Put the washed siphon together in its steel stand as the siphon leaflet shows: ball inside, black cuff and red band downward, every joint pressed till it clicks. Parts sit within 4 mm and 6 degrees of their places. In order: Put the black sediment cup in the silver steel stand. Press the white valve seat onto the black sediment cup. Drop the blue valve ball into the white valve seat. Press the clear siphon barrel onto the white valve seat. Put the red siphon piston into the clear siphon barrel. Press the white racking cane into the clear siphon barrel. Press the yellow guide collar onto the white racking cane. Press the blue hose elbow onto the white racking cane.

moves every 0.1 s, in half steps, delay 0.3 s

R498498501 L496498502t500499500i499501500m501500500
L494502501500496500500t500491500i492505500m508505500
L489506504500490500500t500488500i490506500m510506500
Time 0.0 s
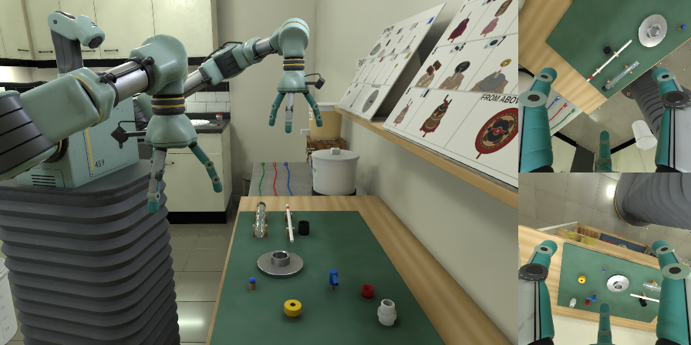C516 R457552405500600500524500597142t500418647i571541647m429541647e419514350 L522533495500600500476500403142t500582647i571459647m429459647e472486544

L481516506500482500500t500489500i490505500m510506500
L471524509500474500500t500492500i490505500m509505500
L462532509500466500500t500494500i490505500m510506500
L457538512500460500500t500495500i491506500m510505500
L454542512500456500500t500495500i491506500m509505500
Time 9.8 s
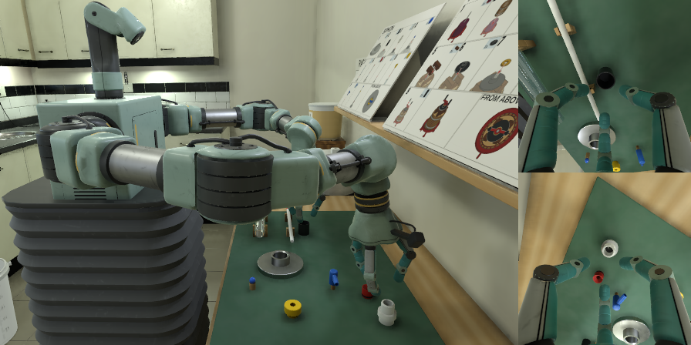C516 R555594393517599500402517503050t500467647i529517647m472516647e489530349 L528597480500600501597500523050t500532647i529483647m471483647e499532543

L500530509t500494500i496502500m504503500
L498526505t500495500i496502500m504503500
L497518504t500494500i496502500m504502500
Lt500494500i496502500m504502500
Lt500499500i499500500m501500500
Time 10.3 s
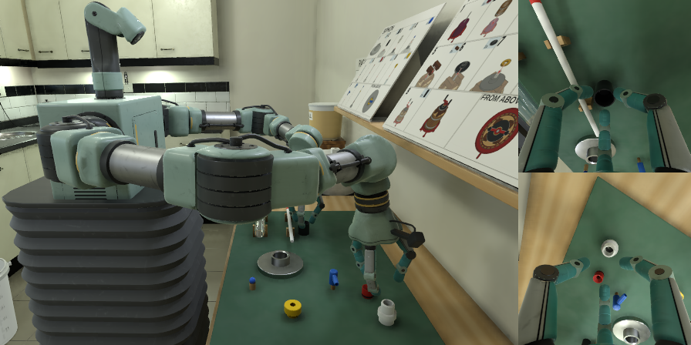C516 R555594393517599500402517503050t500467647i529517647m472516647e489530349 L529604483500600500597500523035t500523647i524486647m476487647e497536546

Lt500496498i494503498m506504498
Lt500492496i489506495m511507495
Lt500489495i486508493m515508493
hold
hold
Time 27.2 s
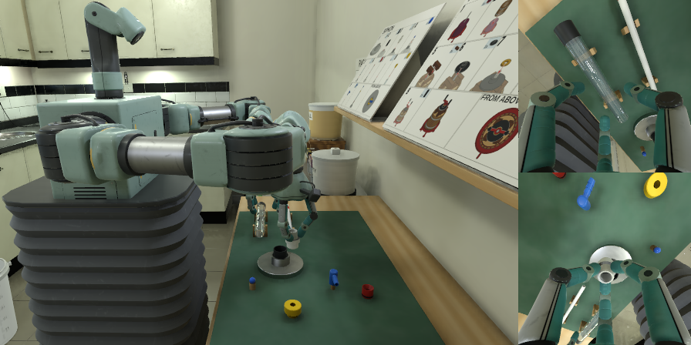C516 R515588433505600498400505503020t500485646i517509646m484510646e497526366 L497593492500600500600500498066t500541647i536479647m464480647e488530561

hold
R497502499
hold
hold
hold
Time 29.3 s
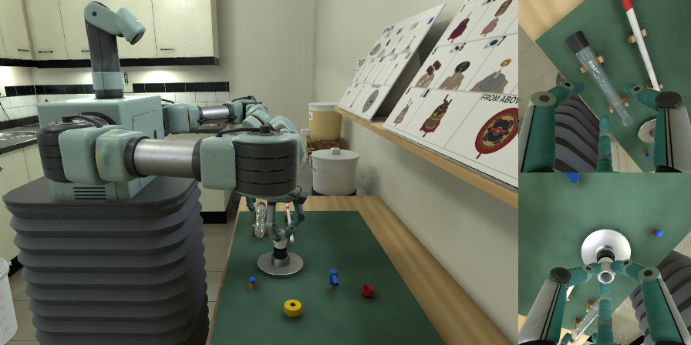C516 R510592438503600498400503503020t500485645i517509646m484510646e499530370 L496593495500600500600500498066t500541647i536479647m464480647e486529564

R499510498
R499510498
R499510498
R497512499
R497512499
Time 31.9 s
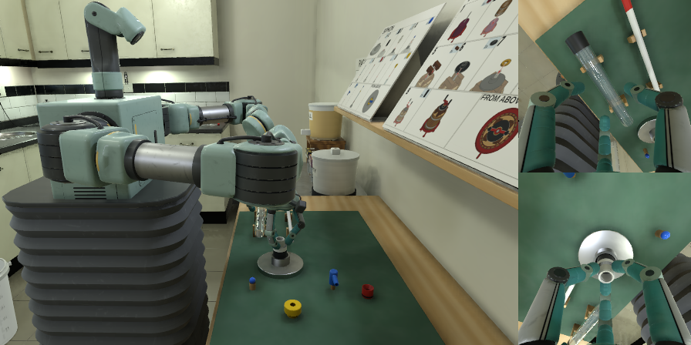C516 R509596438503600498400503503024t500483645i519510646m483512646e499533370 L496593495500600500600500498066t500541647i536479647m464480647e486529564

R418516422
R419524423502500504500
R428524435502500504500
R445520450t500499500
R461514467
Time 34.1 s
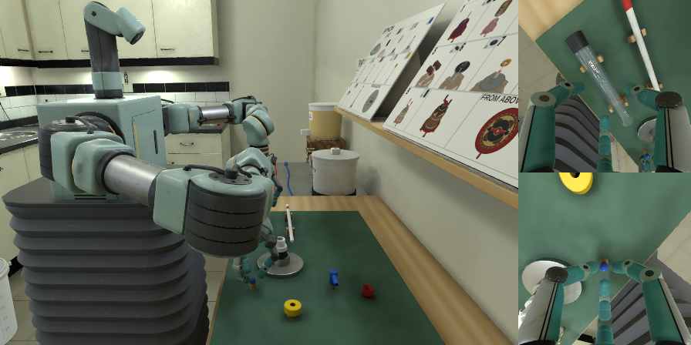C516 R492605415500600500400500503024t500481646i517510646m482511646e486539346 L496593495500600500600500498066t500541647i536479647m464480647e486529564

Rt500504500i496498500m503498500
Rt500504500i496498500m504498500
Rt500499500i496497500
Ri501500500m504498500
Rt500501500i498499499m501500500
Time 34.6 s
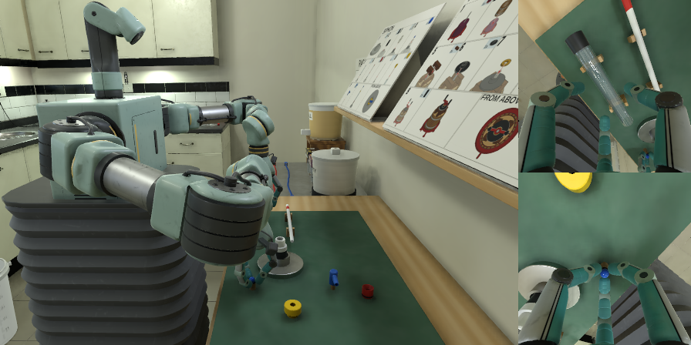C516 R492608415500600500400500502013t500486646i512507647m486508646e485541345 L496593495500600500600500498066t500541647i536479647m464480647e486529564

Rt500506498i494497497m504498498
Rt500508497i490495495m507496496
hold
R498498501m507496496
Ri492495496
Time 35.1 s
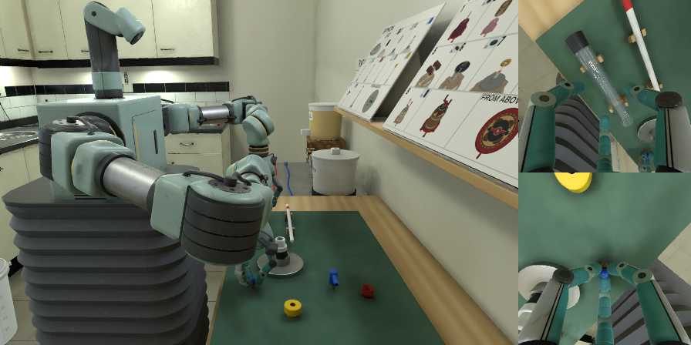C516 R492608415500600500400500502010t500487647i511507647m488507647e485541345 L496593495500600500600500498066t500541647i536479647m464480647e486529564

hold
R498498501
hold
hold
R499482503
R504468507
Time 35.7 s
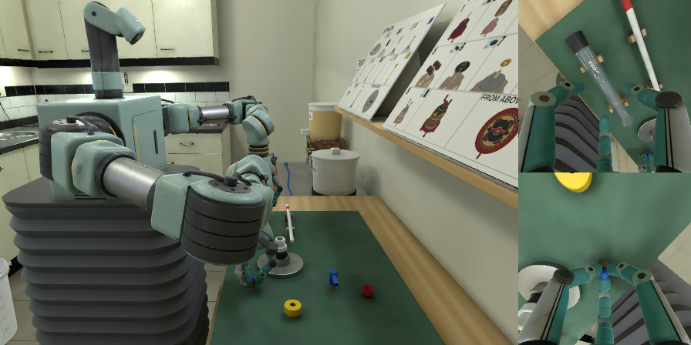C516 R492608415500600500400500502009t500487646i510506647m489507646e485541346 L496593495500600500600500498066t500541647i536479647m464480647e486529564

R515452524
R528448542
R543444566
R554442578
R557442583
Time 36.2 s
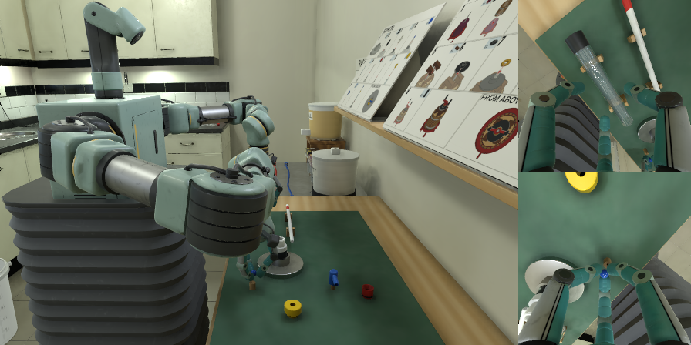C516 R494603417500600500400500502009t500487646i510506647m489507646e486539346 L496593495500600500600500498066t500541647i536479647m464480647e486529564

R553446580
R545456569
R538468557
R525488537502500499500
R513504520
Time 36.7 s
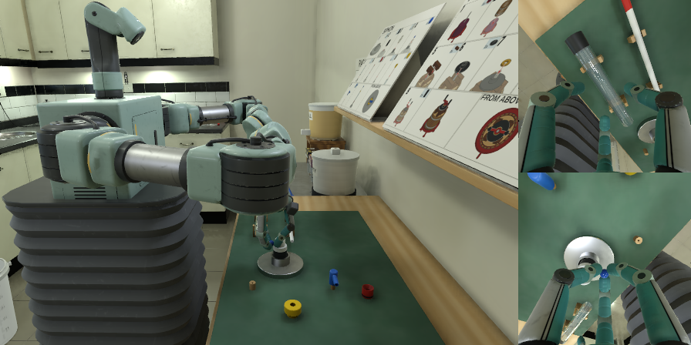C516 R504592432500600500400500502009t500487646i510506647m489507646e495532361 L496593495500600500600500498066t500541647i536479647m464480647e486529564

R504510507
R500508500
hold
hold
hold
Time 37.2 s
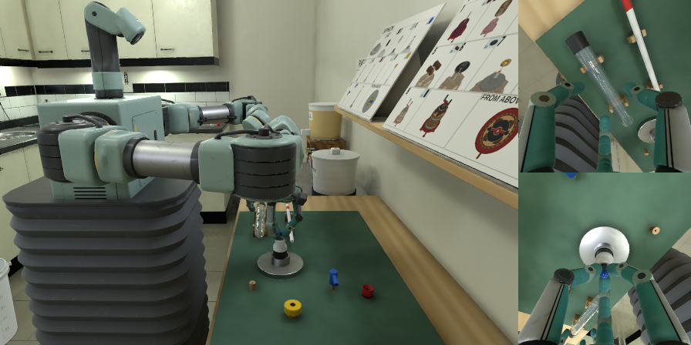C516 R509591438500600501400500502009t500487646i510506647m489507646e498530369 L496593495500600500600500498066t500541647i536479647m464480647e486529564

R497498499
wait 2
Rt500503498i496498498m504499498 L497510499
Rt500501500i499500500m501500500 L496524500
Rt500498500i501501500m499501500 L496536500
Rt500497500i503501500m498501500 L496540500
Rt500496500i504502500m497502500 L497536499
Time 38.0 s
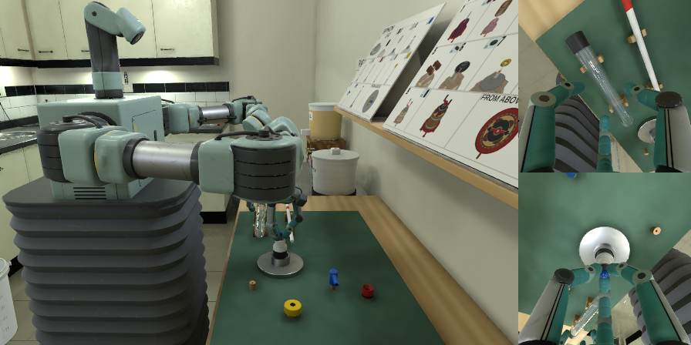C516 R509592438500600501400500502010t500487646i510506647m488507646e498531369 L496593495500600500600500498066t500541647i536479647m464480647e486529564

Rt500495500i506503500m495502500 L495532498
Rm497502500 L496526497
Rm498501500 L496522497
L497514499
hold
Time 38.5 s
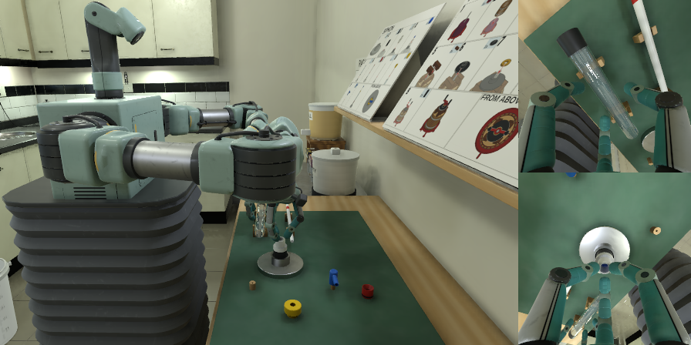C516 R509592439500600501400500502019t500482647i515509647m485509646e498531369 L496601495500600500600500498066t500541647i536479647m464480647e486534564

hold
hold
Lt500489500i502499500m508504500
Lt500484501i494504500m511506500
Lt500484500i487508499
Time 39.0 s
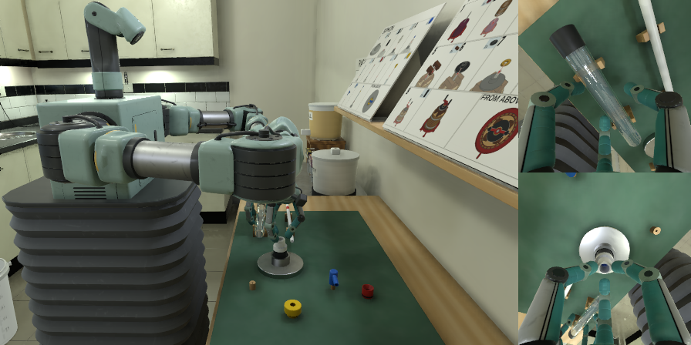C516 R509592438500600501400500502024t500480647i518510647m483510647e498531369 L496604495500600500600500498066t500541647i536479647m464480647e486536564

Lt500486499i487508499
Lt500487498m506504499
Lt500481496i492506499m508506498
Lt500479494i490508498m510509496
Lt500476491i488512496m511513495
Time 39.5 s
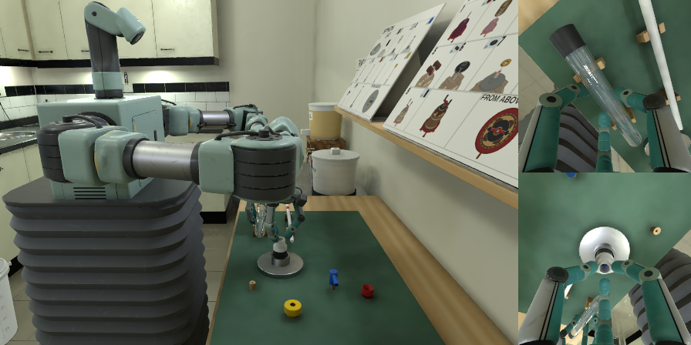C516 R509592438500600501400500502024t500480647i518510647m483510647e498531369 L496604495500600500600500498043t500524648i527483647m473483648e486536564

Lt500473487i487516494m511516494
Lt500473485i489518493m511519493
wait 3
R498480496t500496500i503502500m496502500 L497480495498500501500
R500462491t500489500i509505500m490506500 L497464490495502503500
R508452468500496500500m491505500 L503452480485506506500
R517458440500492500500 L508454468473508508500
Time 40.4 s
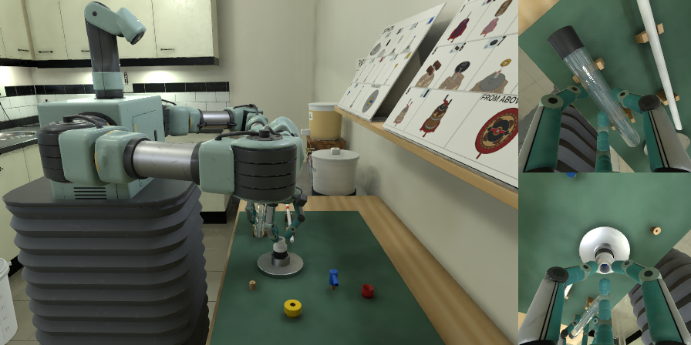C516 R509592438500600501400500502024t500480647i518510647m483510647e498531369 L496604495500600500600500498039t500521649i525482648m474482647e486536564

R529470407500488500500 L511458458464512513500
R537482384500486500500 L513460449458514514500
R542488372500484500500 L516460446456514515500
R542492372500484500500 L515460444454514516500
R537494384500486500500 L515460444452514517500
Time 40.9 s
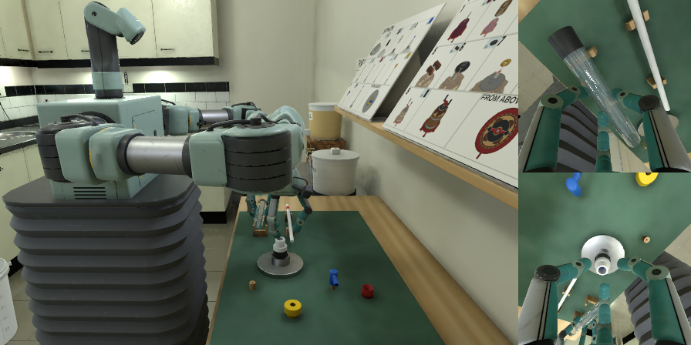C516 R511585431500600501400500499045t500469647i526515647m474515647e496525362 L497597491496599489600504493039t500521649i525482648m475482647e484535566

R530494401497488499500 L515460444452516517500
R521494427497490499500 L516462446451516515500
R513496449 L515462444451516515500
R507496471500496500500 L515462444451514515500
L515462444452514517500
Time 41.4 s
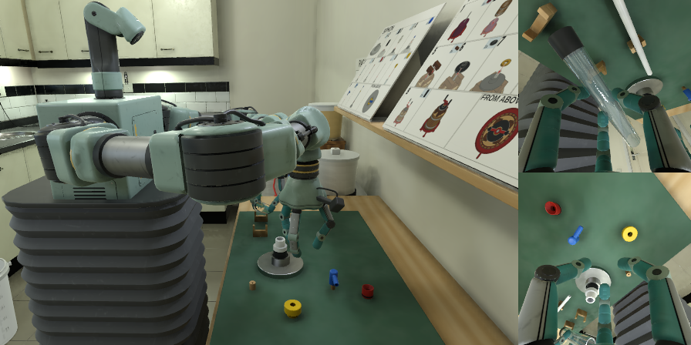C516 R520583407500600501401500489045t500469647i526515647m473515647e486522345 L500589479482590460597511481039t500521649i525482648m475482647e483540567

L515462444454514516500
R499498498 L515464444454514516500
L515464444454514516500
L514464442452514517500
L514462442451516515500
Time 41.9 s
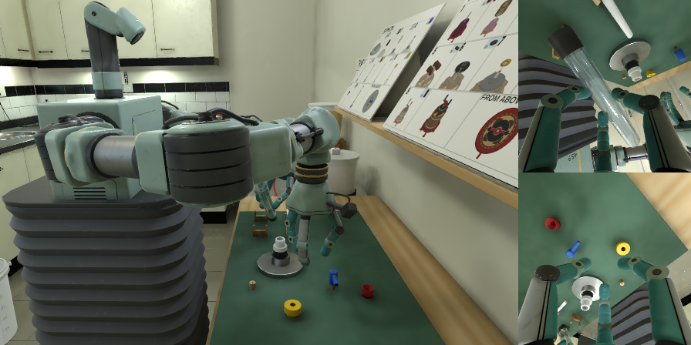C516 R522583400500600500401500486045t500469647i526515647m473515647e483521341 L503581467467570436593514466039t500521649i525482648m475482647e484548563

L514464442451516515500
L514464442451516515500
L514464442452514517500
L512464443454514516500
L511466446457512517500
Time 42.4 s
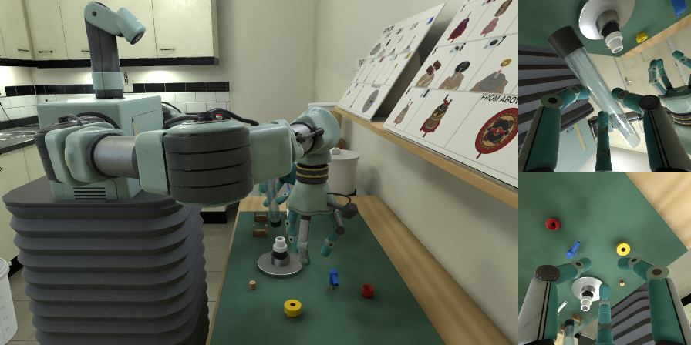C516 R522583400500600500401500486045t500469647i526515647m473515647e483521341 L506574455453542422587511452039t500521649i525482648m475482647e488558554

L510472451462512514500
L507480459469510510500
L505496472479506507500
L501510486487504505500
L499514494
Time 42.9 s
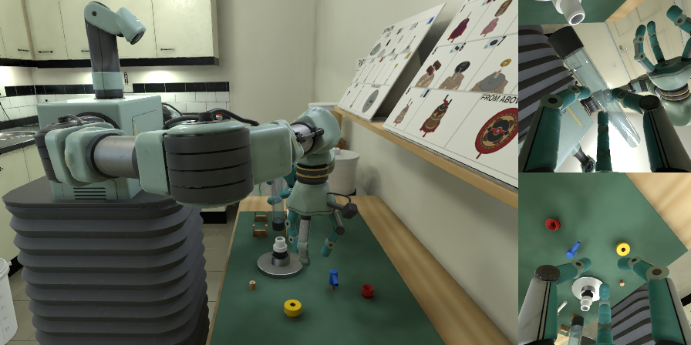C516 R522583400500600500401500486045t500469647i526515647m473515647e483521341 L508566444442511420581504442039t500521649i525482648m475482647e492567540

hold
hold
hold
hold
hold
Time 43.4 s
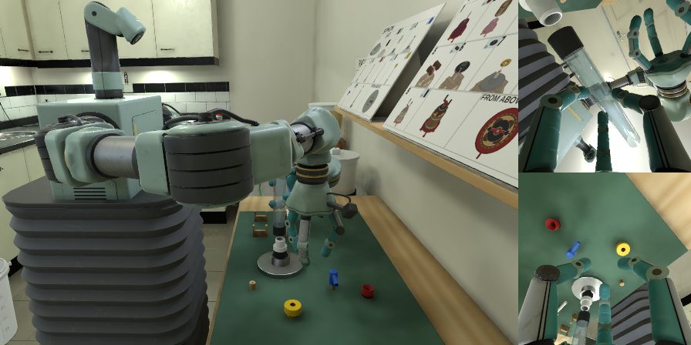C516 R522583400500600500401500486045t500469647i526515647m473515647e483521341 L509567440439500421579501439039t500521649i525482648m475482647e492570533

hold
hold
hold
L496498505
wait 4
R513504507499502498500t500499500i502501500m499501500 L499504503499500498500
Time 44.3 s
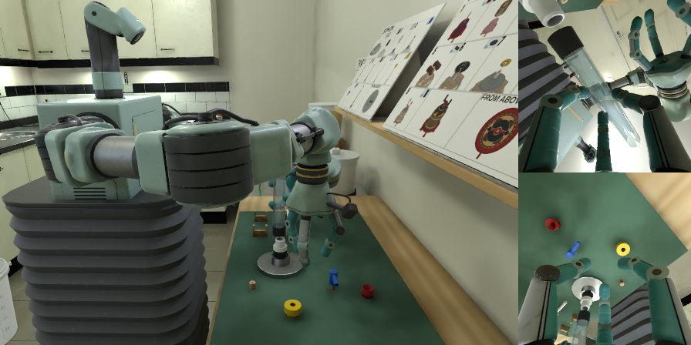C516 R522583400500600500401500486045t500469647i526515647m473515647e483521341 L509568440439501421579501439039t500521649i525482648m475482647e492571533

R531514515500504496500 L501512502
R555526525501510493500t500499500 L501520502
R575536532501512490500 L500522500
R593546540500516488500 L498524501
R601550543500518487500 L498524501
R597548540500518487500 L496528502t500496497i499505499m501505499
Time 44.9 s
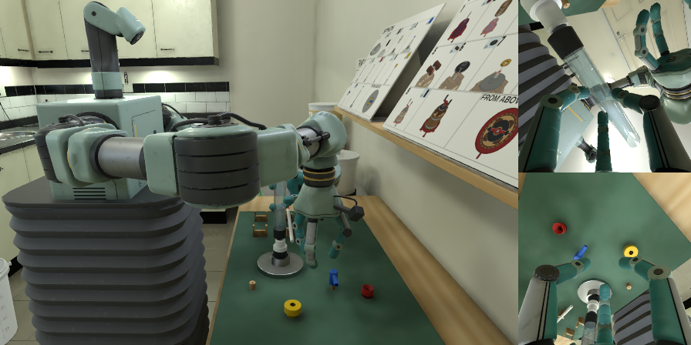C516 R527586402502600500401502489048t500468647i528516647m473516647e485523344 L510570440439501421579500439039t500521649i525482648m475482647e492571533

R585542535500514487500 L498534501t500493495i500509498m503509498
R565532526501512490500 L497538499t500489493i501512497m507513496
R546522518501508493500 L499536498t500484492i505514498m511517495
R526512511 L498536496t500479490i508513499m512517494
L498540496t500475490i511511501m513517494
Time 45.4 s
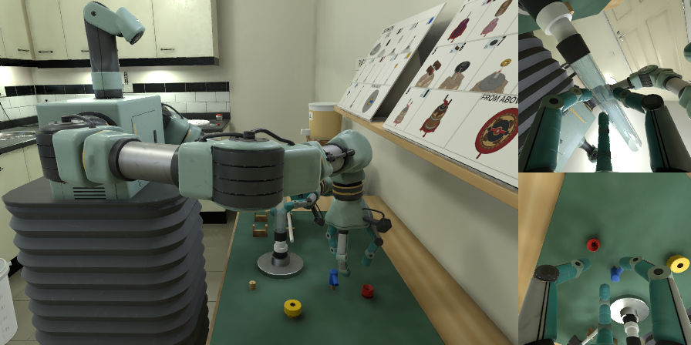C516 R547596410510600500400510500048t500468647i528516647m472516647e493530357 L510574441439500421579499439040t500523648i521483646m471482647e491573532

R505500502 L496526497
L497514499
Lt500493498i505503501m504503499
Lt500488496i508505502m506505498
Lt500483494i512507503m510507497
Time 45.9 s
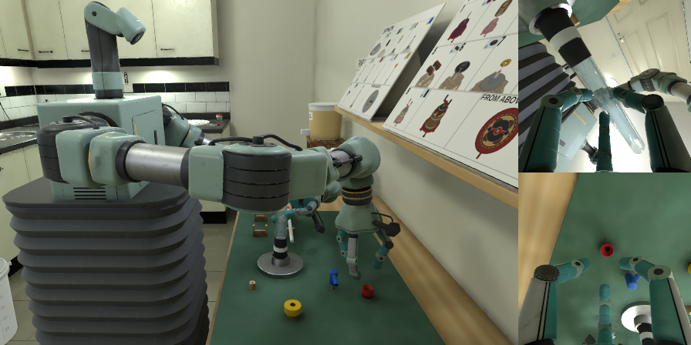C516 R552598412512599500401512502048t500468647i528516647m472516647e495532362 L510578440439500421579499439038t500523648i521484645m472484647e491574531

Lt500479492i514509503m513511495
Lt500475489i514510502m515515493
Lt500474487m513517493
hold
hold
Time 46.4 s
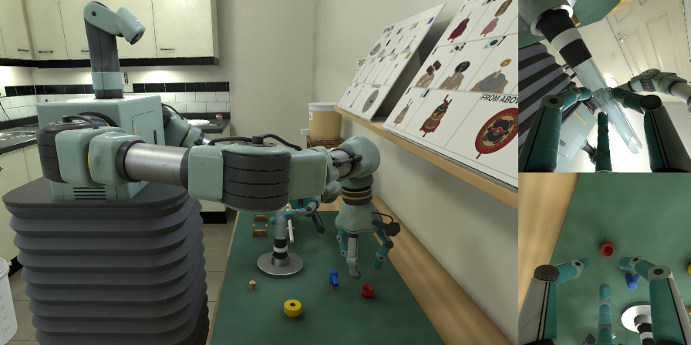C516 R552598412512599500401512502048t500468647i528516647m472516647e496532362 L510579441438500421579499438040t500521648i524482648m473480648e491574531

L496510497506498499500
L495512496508498498500
L494512494510500497500
L494514494510500497500
L497518495
L496522497
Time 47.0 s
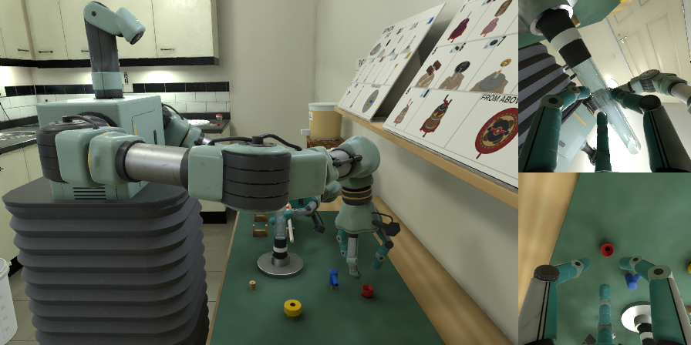C516 R552598412512599500401512502048t500468647i528516647m472516647e496532362 L510578440439501421579500439040t500520648i526481648m474480647e491574531

hold
hold
hold
R502510492t500504500i496497500m503498500 L497512499t500498499i499504498m502505499
R505520484t500505500i495497500m504497500 L497506499t500499500i500501500m501502500
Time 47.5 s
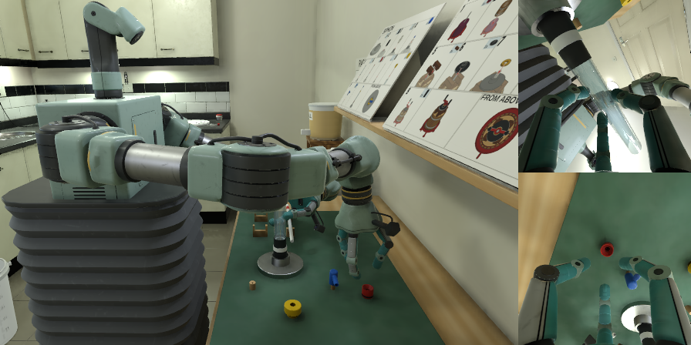C516 R552598412512599500401512502048t500468647i528516647m472516647e495532362 L509579439438504421579501438041t500519648i526481648m473480647e492573531

R507530476t500505500m504497500 Lt500500499i502500500m500499500
R509534475t500503499i495498498m504497499 L498498501t500500499i504499501m499499500
R506532478t500501500i499499500m501499500 Lt500502499i505499500m498498499
R503530485 Lt500503500i506498501m497498500
R502528492 Lt500517499i512497499m490497499
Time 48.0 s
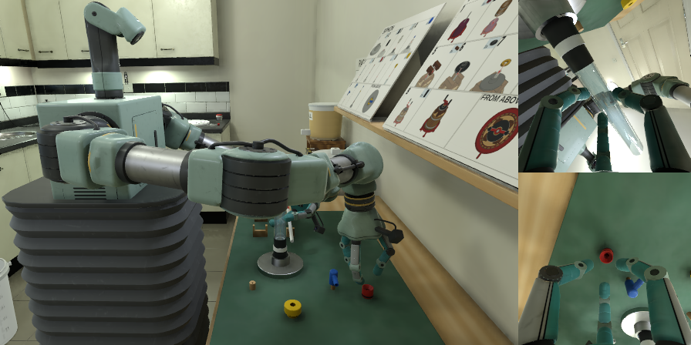C516 R553601410512599500401512502038t500473647i524514647m476514647e495534361 L510580439439505421579502439043t500522648i524480648m471479648e491574531

R501526497 Lt500517499i510498499
R502516499 Lt500511499i504501499m495500500
Li499502499m501503499
Lm504504500
Li498502500
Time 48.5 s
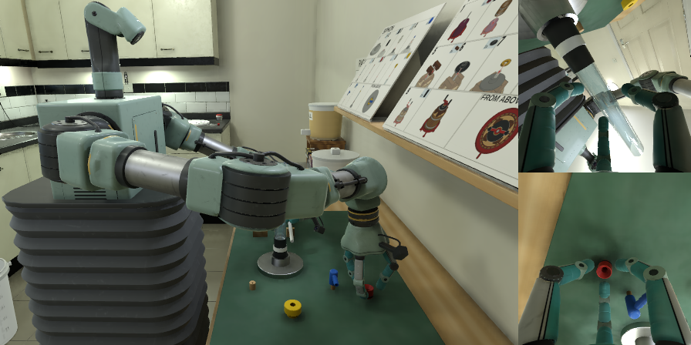C516 R554608407512599500401512502037t500474646i523513647m477513647e495538361 L510580439439505421579502439068t500539647i536478647m462476647e491573531

Lm503502500
hold
Rt500508500i492496500m507496500 Lm501501500
Rt500501500i497499499m502499500
Rt500505498i492496497m507496497
Rt500505500i495497500m505498500
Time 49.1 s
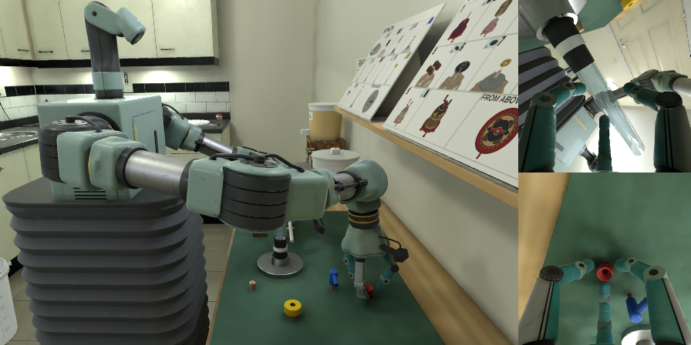C516 R554609407512599500401512502037t500474647i523513647m477513647e495538361 L510580439439505421579502439063t500540647i534480647m466480647e491573531

Rt500504501i497498501m503499501
Rt500503501i498499501m502499501
Rt500501499i498499499m502499499
Rt500504497i493496496m506496496
Rt500507496i490494494m510494494
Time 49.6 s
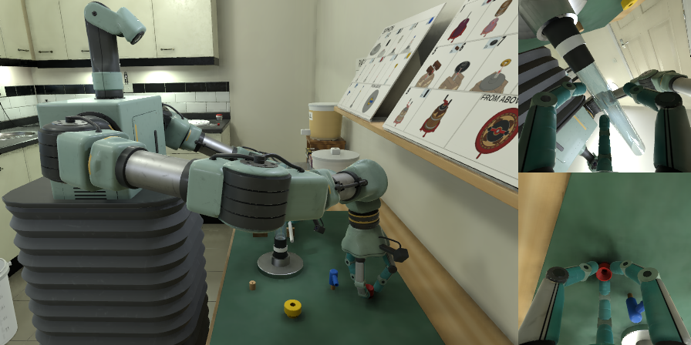C516 R554608407512599500401512502021t500481647i516509647m484510646e495538361 L510580439439505421579502439062t500540647i534480647m466480647e491573531

Rt500508497
Rt500507497
Rm508495496
hold
hold
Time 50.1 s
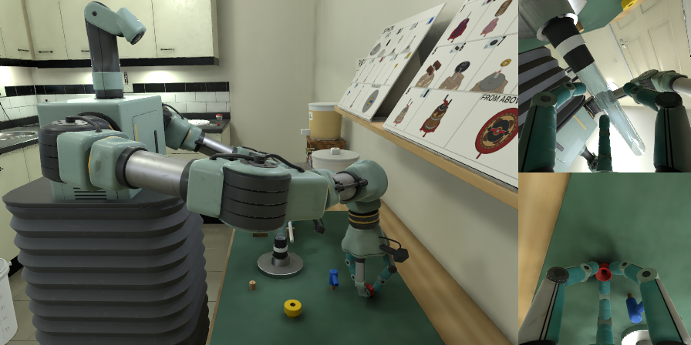C516 R554609407512599500401512502018t500482646i514508646m485508645e495538361 L510580439439505421579502439062t500540647i534480647m466480647e491573531

R492478502 L508494514t500491500i492505500m507504500
R488458507 L519492531502500499500t500488500i489506500m510506500
R476430518499500498500 L531490552508496498500t500487500i489507500m511506500
R462412530 L533492564517494493500t500495500i498501499m505503500
R448394542 L526496563526490490500t500495498i494504497m506504498
R441382551 L512504555536488487500t500496500i496502500m503502500
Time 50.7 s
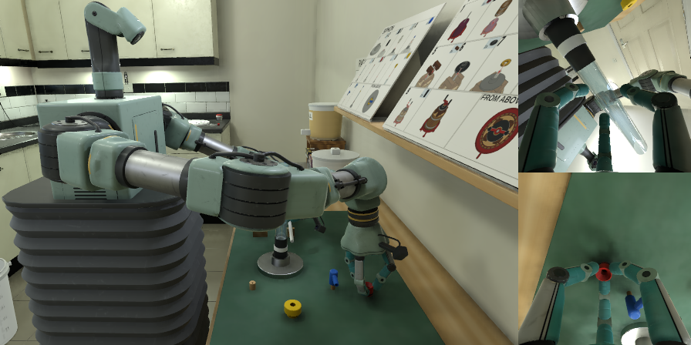C516 R554606407512599500401512502018t500482646i514508646m485508645e495537360 L511580441439505421579502439049t500532647i528484647m471483647e492573532

R436374553 L503508546542486486500t500498499i497501499m502502499
R436370553 L499510539546486484500t500496499i495503498m506503498
R434370550498500501500 L499510539545484482500t500499500i499500500m501500500
R435370547 L498510538545484482500t500497499i496502499m504502499
R435368544 L498512538545484482500t500501501i501500502m499500502
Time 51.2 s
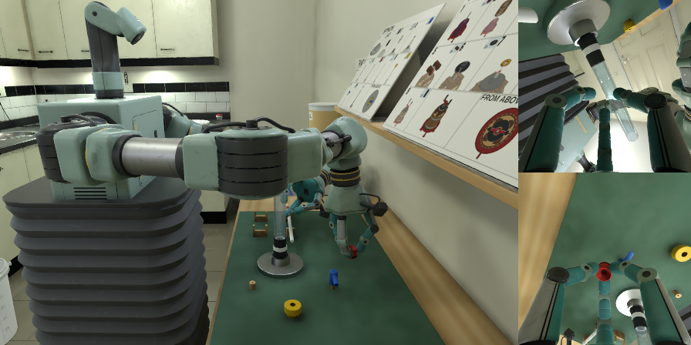C516 R545586415513599499401513502018t500482646i514508646m485508645e494524359 L516581452445523420583507445031t500523646i520488646m479488646e492565542

R435368544 L497510536546486484500t500499500i499501500m501501500
R433368544498500501500 L497512536548486483500t500502501i502499501m498499501
R428374544 L497512536548484483500t500501501
R416390546497502499500 L497512536546484484500
R406410549e490444535 L497512536545484482500
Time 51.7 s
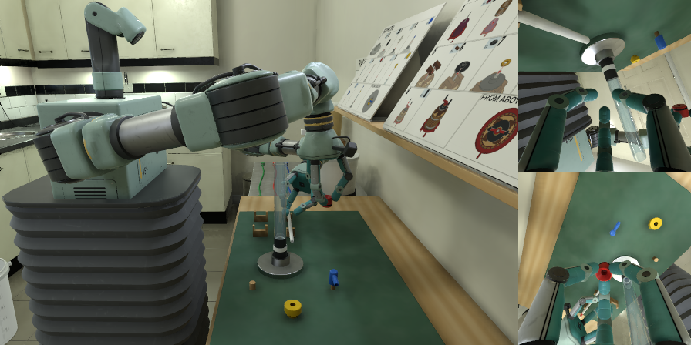C516 R532560425513599499401513502018t500482646i514508646m485508645e493507363 L517584460458554427590512457026t500521646i518490646m482490646e490555552

R407436546497500499500e495462532 L497510536545486482500
R416460539 L499512535545486482500
R441486525 L499512535546484484500
R465506515 L498514533546484484500
R482514505 L498514533548484483500
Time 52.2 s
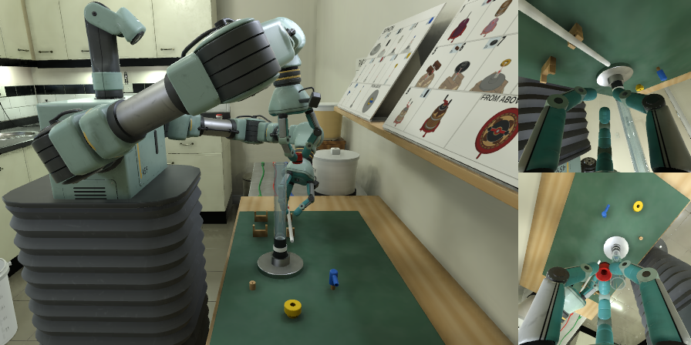C516 R516540434514599497401514503018t500482646i514508646m485508645e490493369 L517588468473578444595513472028t500522647i519489646m481489646e490545557

L497514531548486483500
L498514530546486484500
L498512530544486485500
R497498499 L497510529540486485500
L497508524534488486500
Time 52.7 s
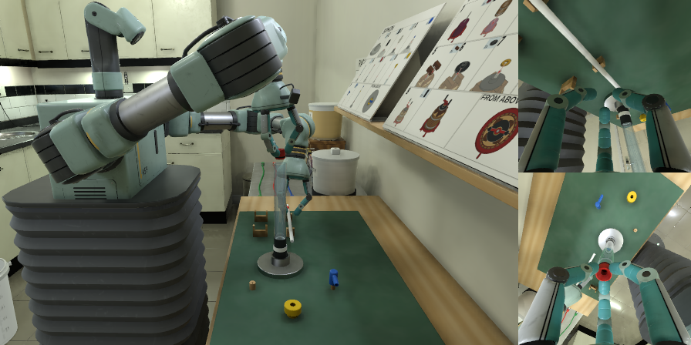C516 R509539438513599496401513502018t500482646i514508646m485508645e491492372 L517592476487595470599509486028t500522647i519489646m481489646e492536556

L496506518526492490500
L497504511519494494500
L498502505
L499500503
L498498501
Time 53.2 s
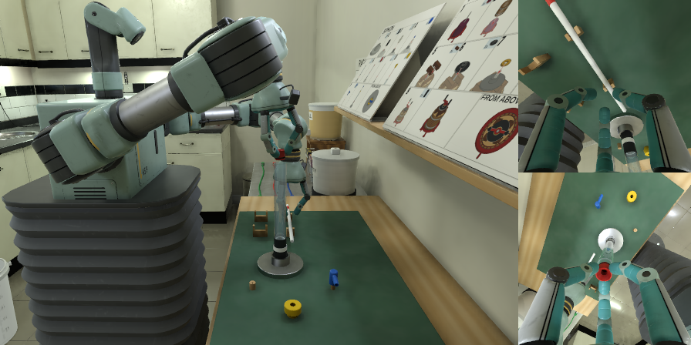C516 R509540438513599497401513502018t500482646i514508646m485508645e491493372 L518594483499600495600501496028t500522647i519489646m481489646e495529551

hold
hold
hold
L497498499
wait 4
L498498496
hold
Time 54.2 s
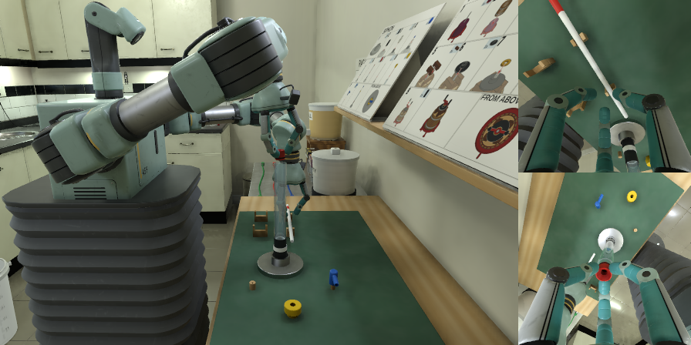C516 R509540438513599497401513502018t500482646i514508646m485508645e491493372 L518595484500600500600500498028t500522647i519489646m481489646e495528550

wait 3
R497500499
R499502498501500502500
R499506498500500504500
R499508498
R497512499
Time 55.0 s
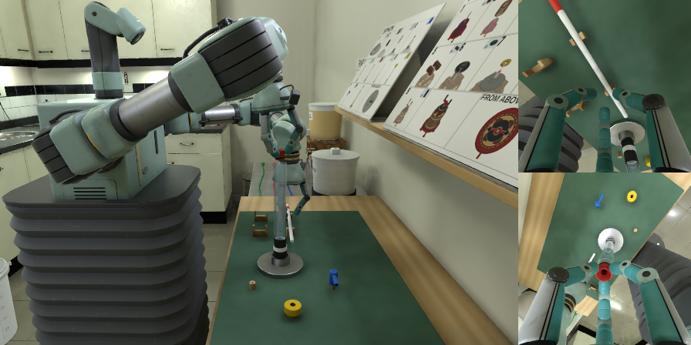C516 R509540438513599497401513502018t500482646i514508646m485508645e491493372 L518595483500600500600500498028t500522647i519489646m481489646e496528549

R497512499
R497512499
R497512499
R497510499
hold
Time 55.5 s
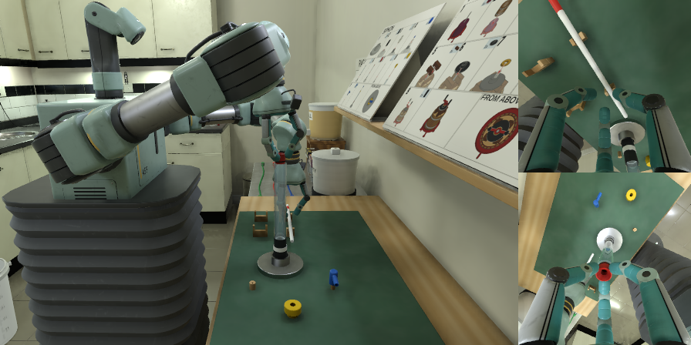C516 R509542438511599497401511502018t500482646i514508646m485508645e492494372 L518595483500600500600500498028t500522647i519489646m481489646e496528549

hold
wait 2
Rt500504498i495498498m504497498 L498504488
Rt500501500i499500500m501500500 L498512471
Rt500499500i501501500m499501500 L497520454
Rt500497500i502501500m498501500 L499526444
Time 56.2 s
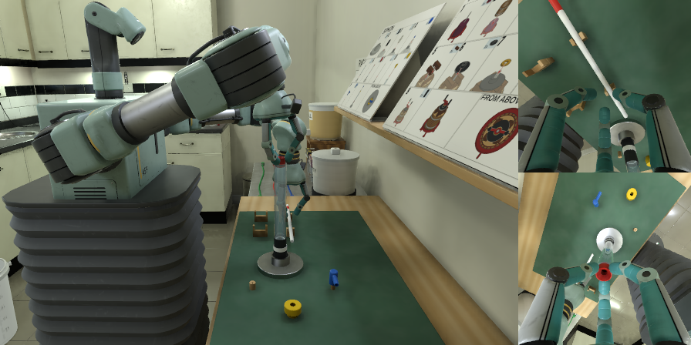C516 R509544438511599497401511502018t500482646i514508646m485508645e492496372 L518595483500600500600500498028t500522647i519489646m481489646e496528549

Rt500496500i503501500m497502500 L498528442
Rt500495500i506503500m496502500 L497528449
Rm496502500 L498528462
L496526477
Rt500499501m498501501 L498526488
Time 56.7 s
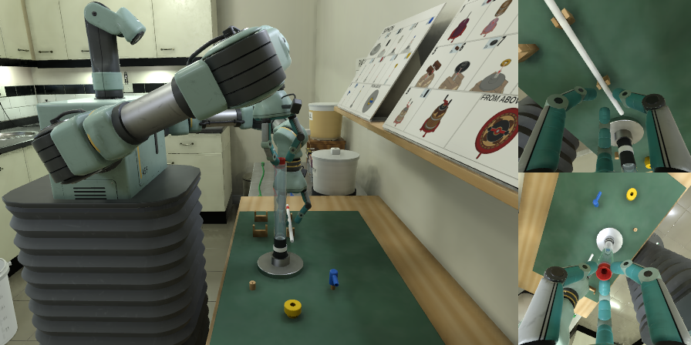C516 R509544438511599497401511502024t500479646i517509646m483510646e492496372 L518599475500600500600500497028t500522647i519489646m481489646e499532542

Ri501501501m498501501 L497522495
R497498499t500499500
Ri501501500 L497508499
hold
hold
